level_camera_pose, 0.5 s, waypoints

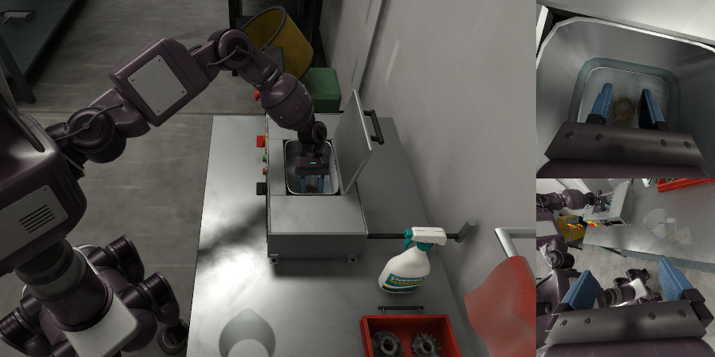R -308 478 106, 56 59 58, 42 41 -81, 94. L 156 896 704, 2 72 -69, -100 0 -2, 40. Camera 962, 2 77 64, 100 -3 0
R423620276556559558542541419094 L539724426502572431400500498040

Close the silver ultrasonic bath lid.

R423620277 L539699427504575434400502497044
